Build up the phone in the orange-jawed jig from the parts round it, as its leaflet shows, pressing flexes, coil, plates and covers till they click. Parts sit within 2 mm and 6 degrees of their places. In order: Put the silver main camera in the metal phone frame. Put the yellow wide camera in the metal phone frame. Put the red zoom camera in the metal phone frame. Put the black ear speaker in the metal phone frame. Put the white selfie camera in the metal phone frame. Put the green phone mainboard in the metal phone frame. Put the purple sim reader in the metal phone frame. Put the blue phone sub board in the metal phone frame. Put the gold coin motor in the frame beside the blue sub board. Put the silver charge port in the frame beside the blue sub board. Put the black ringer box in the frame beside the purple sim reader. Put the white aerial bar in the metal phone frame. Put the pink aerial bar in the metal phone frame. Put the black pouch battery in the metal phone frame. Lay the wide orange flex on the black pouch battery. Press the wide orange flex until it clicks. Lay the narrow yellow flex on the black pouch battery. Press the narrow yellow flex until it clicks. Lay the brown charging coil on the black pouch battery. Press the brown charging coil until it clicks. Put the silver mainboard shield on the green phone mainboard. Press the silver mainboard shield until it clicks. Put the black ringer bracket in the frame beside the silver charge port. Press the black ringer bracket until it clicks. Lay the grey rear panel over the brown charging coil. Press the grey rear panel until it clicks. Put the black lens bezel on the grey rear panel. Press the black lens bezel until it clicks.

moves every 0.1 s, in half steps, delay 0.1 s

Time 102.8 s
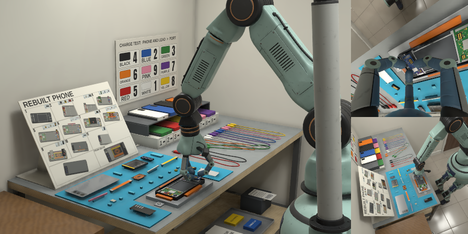C516 R518652605511599506401510505018t500483632i517509633m486507632e551516576

R503514500498496506500
R500512500499498504500
R498508499500498503500
R500506500
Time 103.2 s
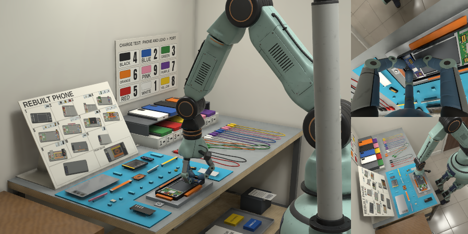C516 R518654605507600506400507502018t500483632i517509633m486507632e551517577

R500504497
hold
R498500499
R497500500
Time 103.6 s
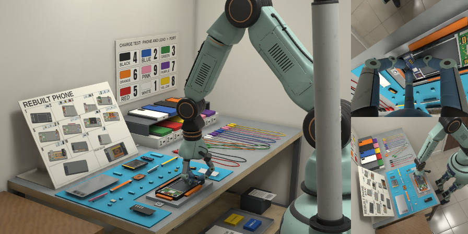C516 R518655605507600506400507502018t500483632i517510633m486507632e551517577

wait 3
Ri498499499
Rt500501500i499500500m501500500
Rt500498500i502501500m498501500
Rt500496500i504502500m496502500
hold
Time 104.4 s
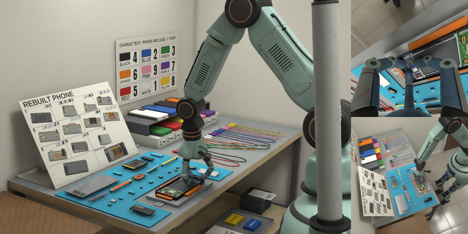C516 R518655605507600506400507502020t500482632i517510633m485507632e551517577

hold
R499500502t500499500i499500500m498502500
Rt500499500
R500500500
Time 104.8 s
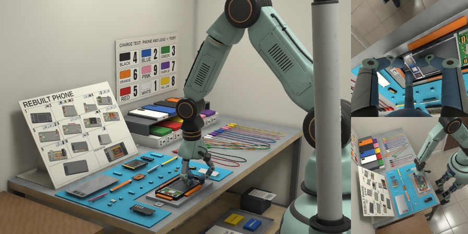C516 R518655605507600506400507502027t500479632i520511633m482510632e551517577

R500498500
R500496500
hold
hold
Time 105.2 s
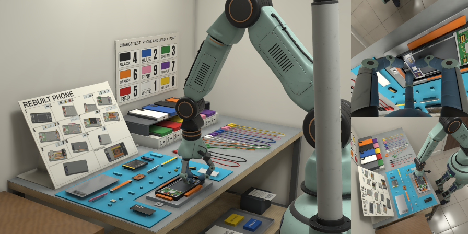C516 R518654605507600506400507502027t500479632i519511633m481510632e551517577

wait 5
R499480502
R496462507499500502500t500505500i496497500m504498500
R484468534497502503500
R471482562497502503500i496497500
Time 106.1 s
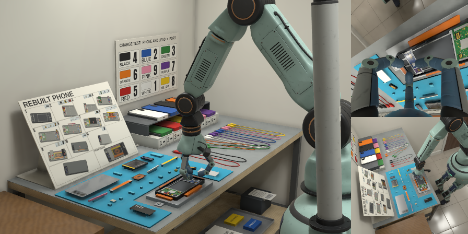C516 R517649606506600505400506502022t500481632i517510633m483509632e554515576

R462492578496500505500t500503500i496498500m504498500
R461498580496500505500t500500499i498499498m502499499
R462500575496502505500t500505497i492496495m507496496
R465500568498502506500t500501499i497498498m503499499
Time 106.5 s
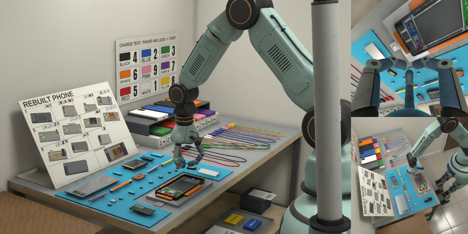C516 R508647623503600502400503503014t500484632i513507631m487507631e551522585

R473502556498502506500t500505497i492496495m508496495
R480502538t500500501i500500501m500500501
R490500521500500503500t500504499i496497498m505497498
Rt500498503i505503504m496502504
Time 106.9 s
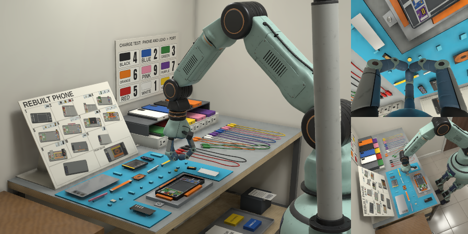C516 R503648634500600500400500504004t500488630i507504629m492505629e550526590

Ri505503504
hold
hold
hold
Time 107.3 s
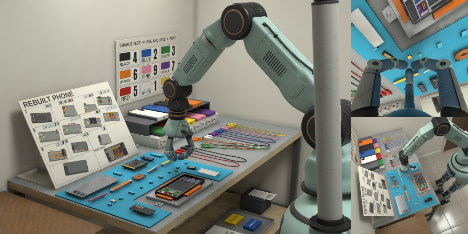C516 R503648634500600500400500504011t500487632i512507633m488506632e550526590

hold
R500514500
R500528500
R500532500
R497526500
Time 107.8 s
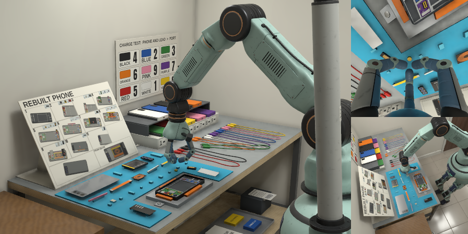C516 R503652634500600500400500504011t500486632i512507633m488507632e548529591

R498522499
R500520500
R502516501
R500510500
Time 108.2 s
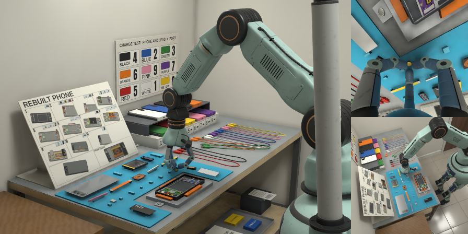C516 R502656634500600500400500504011t500486632i512507633m488507632e547531592

hold
R500502500
Rt500505500i496498500m504498500
hold
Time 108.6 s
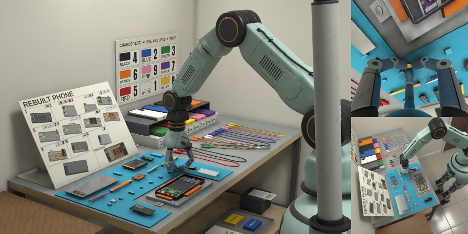C516 R502657634500600500400500504011t500487633i512507633m488506632e547532593

Rt500505500i495497500m504498500
Rt500501499i499499499m501499499
Rt500502498i497498497m503498497
hold
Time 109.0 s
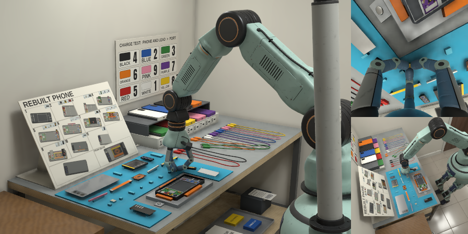C516 R502657634500600500400500504006t500490633i510506634m490505633e547532593

hold
hold
hold
hold
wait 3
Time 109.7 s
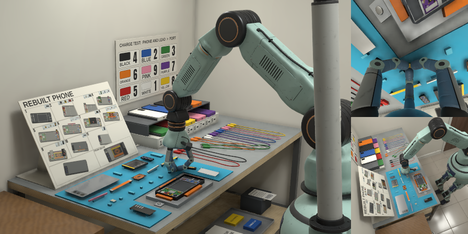C516 R502657634500600500400500504006t500490633i510506633m490505633e547532593

hold
R501480498500500497500
R504462493501500496500
R516460472505500491500
R534468448507500485500
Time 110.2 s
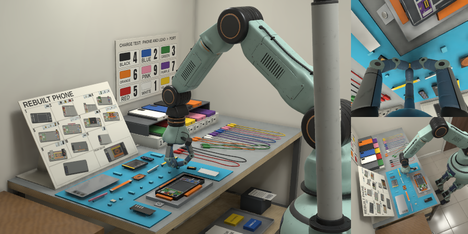C516 R504651631503600502400503504006t500490633i510506633m490505633e548527589

R549480428510500479500
R556494416510500477500
R555500415510500477500
R552502421510500477500
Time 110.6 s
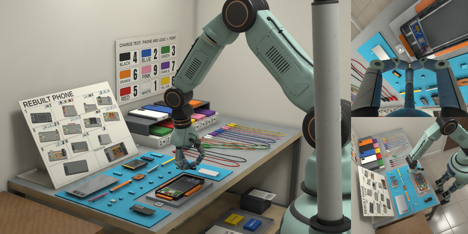C516 R516649614518598509402518505006t500490633i510506633m490505633e550519578

R541506437509500481500
R527510460506500487500
R514508481502500491500
R504504495
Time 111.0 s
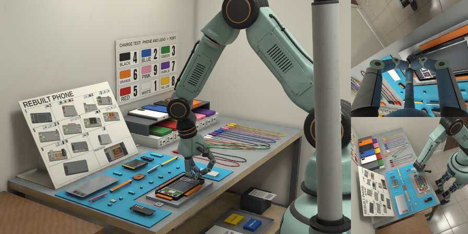C516 R523650605528595514404528506006t500490633i510506633m490505633e548518573

hold
hold
hold
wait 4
R498506499
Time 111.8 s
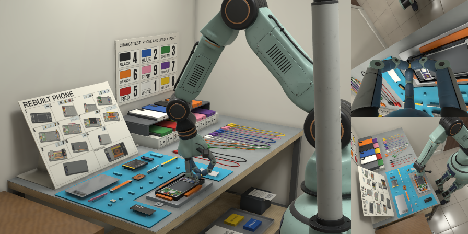C516 R523650605529595514404528506006t500490633i510506633m490505633e548518574

R498514499
R500514500
R500512500
R500510500
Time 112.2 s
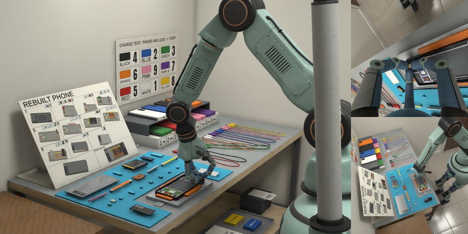C516 R523653605529595514404528506006t500490633i510506633m490505633e546520574

R500506500
R500504500
hold
R498500499
